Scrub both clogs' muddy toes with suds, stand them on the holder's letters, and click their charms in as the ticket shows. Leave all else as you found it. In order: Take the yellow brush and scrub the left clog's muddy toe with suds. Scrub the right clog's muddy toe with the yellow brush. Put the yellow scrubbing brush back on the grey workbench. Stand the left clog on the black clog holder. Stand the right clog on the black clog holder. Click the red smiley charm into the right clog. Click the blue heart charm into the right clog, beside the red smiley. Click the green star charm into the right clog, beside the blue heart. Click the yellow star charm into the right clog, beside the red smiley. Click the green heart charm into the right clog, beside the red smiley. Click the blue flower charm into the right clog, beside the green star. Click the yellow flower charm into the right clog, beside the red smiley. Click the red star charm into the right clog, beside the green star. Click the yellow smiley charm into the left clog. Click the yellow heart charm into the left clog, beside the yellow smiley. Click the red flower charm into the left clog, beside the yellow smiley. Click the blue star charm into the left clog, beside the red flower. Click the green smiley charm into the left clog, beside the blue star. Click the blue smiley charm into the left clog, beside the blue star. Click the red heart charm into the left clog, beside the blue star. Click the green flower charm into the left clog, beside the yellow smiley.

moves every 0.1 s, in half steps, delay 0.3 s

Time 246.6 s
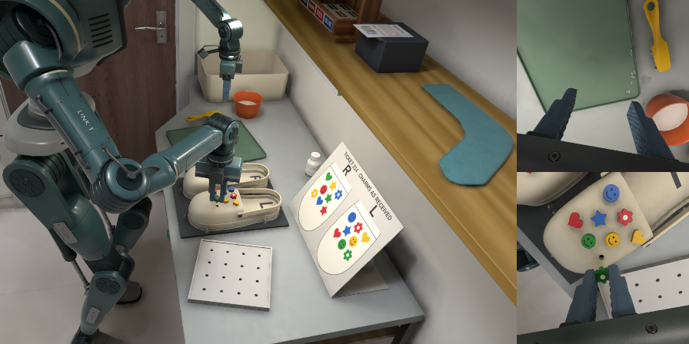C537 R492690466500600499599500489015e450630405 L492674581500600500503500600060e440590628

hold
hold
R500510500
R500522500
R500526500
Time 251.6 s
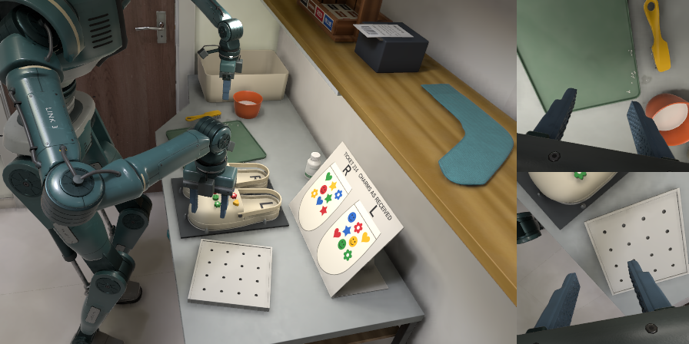C537 R488676436500600500598500482062e437619384 L492674581500600500503500600060e440590628

R497498479
hold
hold
R500500500
hold
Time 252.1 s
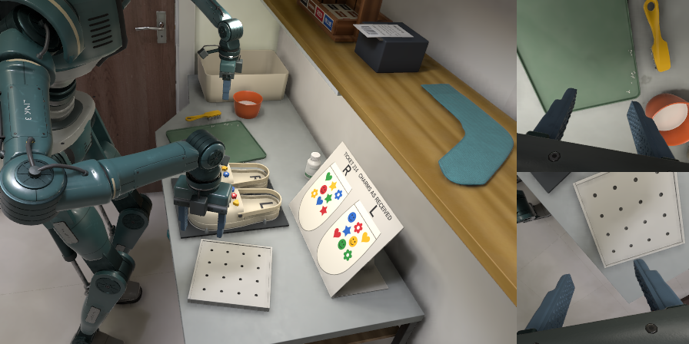C537 R486674421500600500598500483070e428610375 L492674581500600500503500600060e440590628

hold
hold
hold
hold
hold
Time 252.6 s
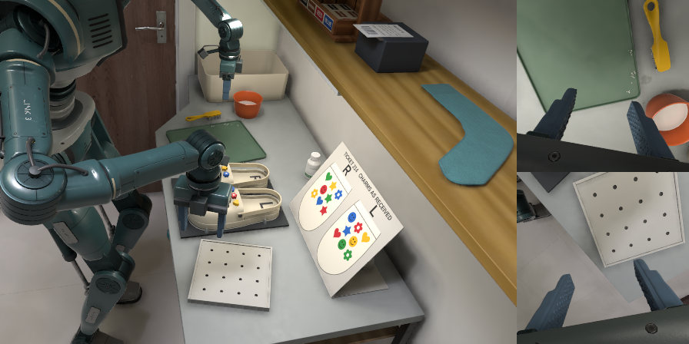C537 R486673421500600500598500483070e428610375 L492674581500600500503500600060e440590628

hold
hold
hold
hold
hold
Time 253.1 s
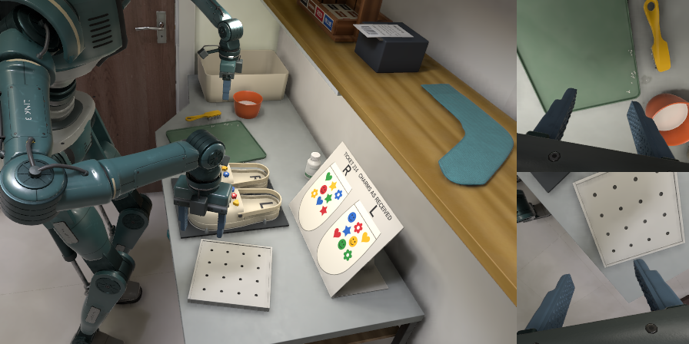C537 R486673421500600500598500483070e428610375 L492674581500600500503500600060e440590628

hold
hold
hold
hold
hold
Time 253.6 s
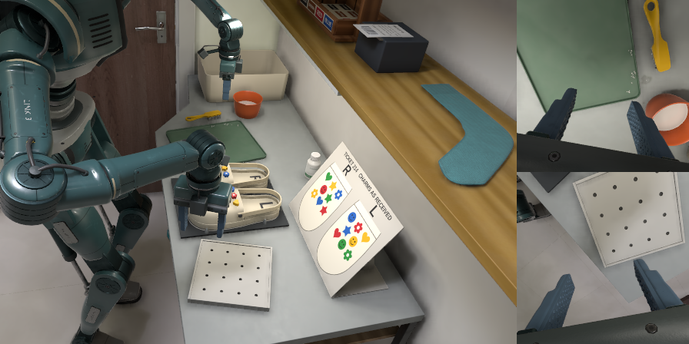C537 R486673421500600500598500483070e428610375 L492674581500600500503500600060e440590628

done
